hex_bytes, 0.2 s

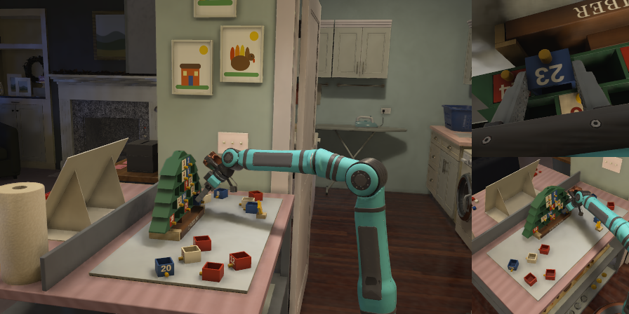R -141 538 1868, -63 77 13, -21 0 -98, 50. Base. Camera 638, 0 19 98, 100 -2 0

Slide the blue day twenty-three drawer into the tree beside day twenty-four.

7F38058058008008009A1800800800
